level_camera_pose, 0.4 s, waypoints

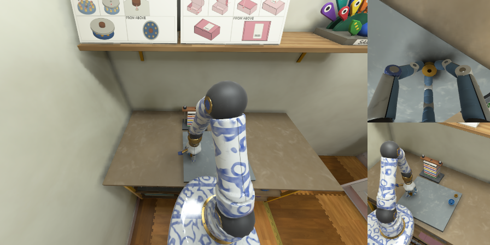R 58 735 364, 0 100 1, -2 -1 100, 24, tips 0 -20 146, 18 11 146, -17 9 146. Base. Camera 776, 0 75 66, 100 0 0
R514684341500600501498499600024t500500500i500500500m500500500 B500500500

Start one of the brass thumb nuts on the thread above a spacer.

R514675341500600501498499600009t500507497i491494496m509495496
